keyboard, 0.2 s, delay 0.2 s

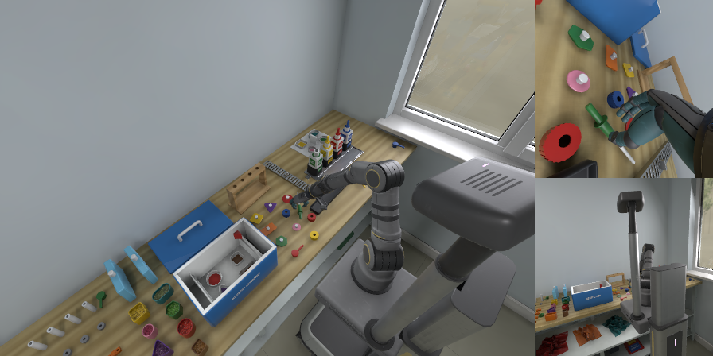R 88 1012 737, 3 98 22, -100 2 3, 27, tips 12 19 105, 20 59 106, 5 59 105. Base. Camera 1059, -5 74 67, 100 6 0

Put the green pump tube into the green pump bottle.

> a5 f2 s11 i2 q1 l2
